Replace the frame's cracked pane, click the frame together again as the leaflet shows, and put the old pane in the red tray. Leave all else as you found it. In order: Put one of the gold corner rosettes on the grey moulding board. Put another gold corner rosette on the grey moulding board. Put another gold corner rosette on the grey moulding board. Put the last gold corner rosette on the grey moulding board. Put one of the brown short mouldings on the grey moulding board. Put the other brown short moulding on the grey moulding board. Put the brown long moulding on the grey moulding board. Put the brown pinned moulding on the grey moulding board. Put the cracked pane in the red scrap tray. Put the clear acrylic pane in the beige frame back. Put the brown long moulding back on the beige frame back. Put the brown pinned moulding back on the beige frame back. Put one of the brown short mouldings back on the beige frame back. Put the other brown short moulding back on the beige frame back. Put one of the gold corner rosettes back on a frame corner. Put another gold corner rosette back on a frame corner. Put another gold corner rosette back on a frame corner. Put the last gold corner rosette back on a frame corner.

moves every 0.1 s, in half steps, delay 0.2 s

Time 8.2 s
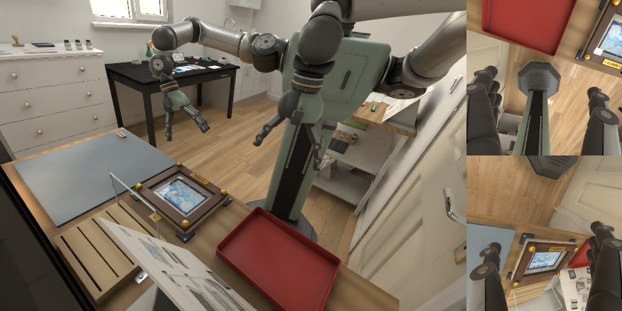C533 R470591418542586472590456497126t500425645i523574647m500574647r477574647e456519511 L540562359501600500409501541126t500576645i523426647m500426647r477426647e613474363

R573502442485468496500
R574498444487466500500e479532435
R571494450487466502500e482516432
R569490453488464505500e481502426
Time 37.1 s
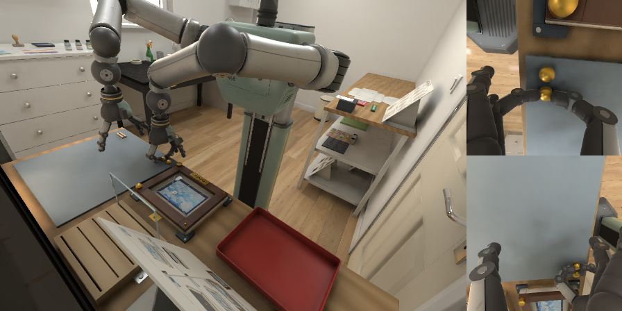C533 R410600416502600502560497580126t500424645i523602630m500574646r477601630e394498479 L446619415500600500440500420012t500517628i523422645m500488630r477422645e496514372

R503496500t500510500m500489500 L504500502t500501500m500500501
Rt500511500m500489500 Lt500501500m500499500
Rt500510500m500489500 Lt500501500
Rt500508500m500489500 Lt500501500m500499500
Rt500506500m500489500 L503498500t500505500i500498499m500495499r500498499
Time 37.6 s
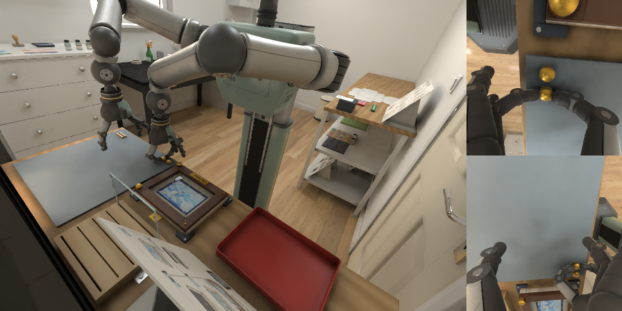C533 R410600416502600502560497580111t500434645i523602629m500563647r477603629e394497479 L446620415500600500440500420015t500519628i523422645m500487631r477422645e496514372

Rt500506500m500489500 L503496500t500509501i500487493m500489500r500488494
Rt500506500m500488497 L503486500t500513501i500481489m500486500r500486492
Rt500507499m500488492 L503470500t500512501i500481488m500487500r500486492
Rt500508499m500488488 L503452500t500511504i500488491m500488502r500487491
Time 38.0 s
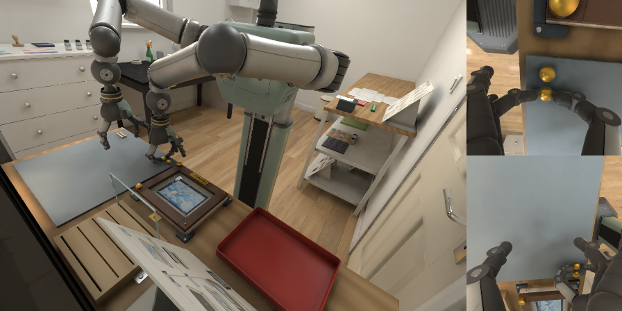C533 R410600416502600502560497580090t500442645i523602629m500550647r477603629e394497479 L446619416500600500440500420022t500522628i523420644m500482630r477419644e496514372

Rt500509499m500489487 L503440500t500511509i500492494m500489507r500489492
R509496491498502501500t500509496m500490491 L507438490t500510512i500495496m500489511r500492494
R519494474498506501500t500510493m500490495 L519444474t500511513m500492513
R530492459500510500500t500509490m500497498 L531460454t500511509m500491509r500498498
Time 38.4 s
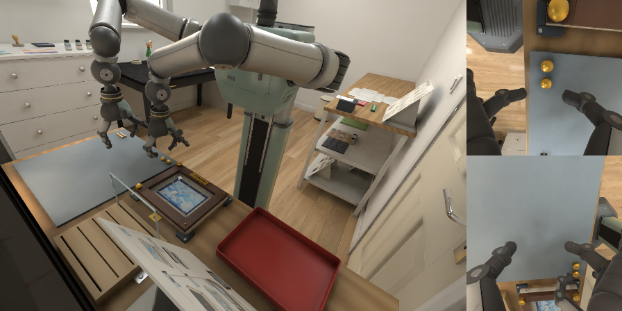C533 R410600416502600502560497580064t500451645i523602629m500533634r477603629e395497479 L446609415500600500440500420054t500537634i523400631m500465635r477401632e499506370

R537494449500512500500t500510488m500497500 L540480435t500511505m500489506
R539498445498514501500t500510490m500497500 L544494427502500499500t500511501m500488502
R539500445498514501500t500510493 L546498426t500511500m500487501r500497497e551490447
R537498445498514501500t500508497 L547500428t500513499i500500499m500488500r500497497e553490450
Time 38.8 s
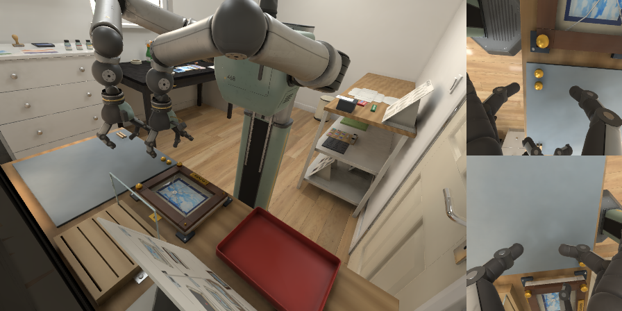C533 R416599408501600502565498576047t500462636i523602629m500527631r477603629e396497471 L452602406500600500440500420077t500549645i523398630m500455646r477399631e505503363

R538498446498512501500t500502502 L547500428502500499500t500512500m500488500e555492453
R539498445498512501500t500500501i500498502m500492497r500498502 L546498426t500512500i500499499m500488500e558496454
R539498445500514500500t500503500i500501500m500499500r500499500 L546498426t500511500i500496496m500489500
R539498445500514500500r500500499 L546500426t500507500i500496496
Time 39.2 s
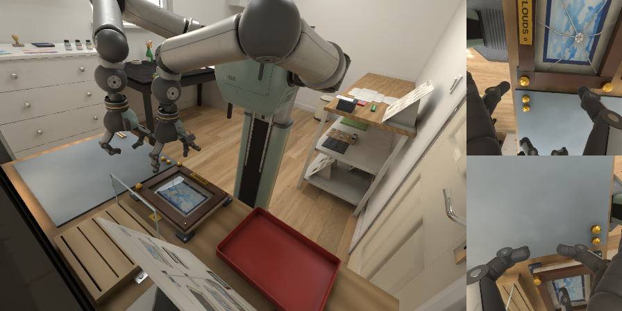C533 R424599394501600501573499568035t500472629i523602629m500524631r477603629e401497454 L463602388501600502440502420109t500564645i523400632m500438647r477400631e521500349

R539498445498514501500r500501499e532500441 L546502426500500497500
R539498445498514501500 L539512441i500498498
R538498446498512501500m500501500 L523526467
R536506450498512501500 L511528487
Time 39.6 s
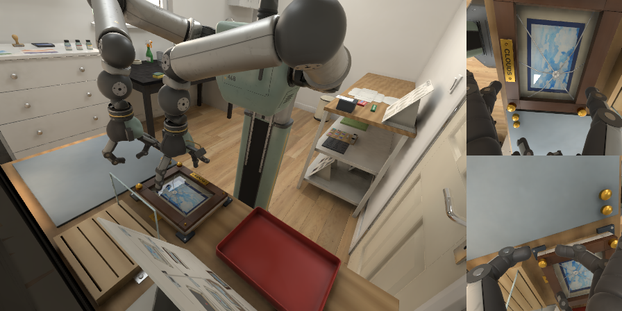C533 R432599383501600501579499561031t500474629i523603629m500522630r477602629e406497445 L471602374501600502440502420126t500572645i523400632m500429647r477400631e531500342

R532518452498512501500 L503514498
R526530464498510501500
R516538481 L501498502
R507532495
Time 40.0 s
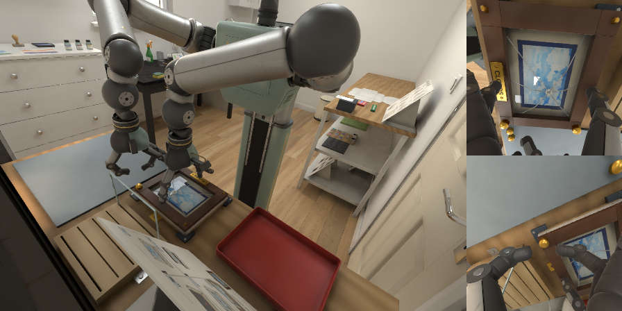C533 R440602370500600501585500552031t500475629i523603629m500523631r477603629e414501431 L474607369502600502440503420126t500573645i523401632m500429647r477400631e533503340

hold
hold
R501498502
hold
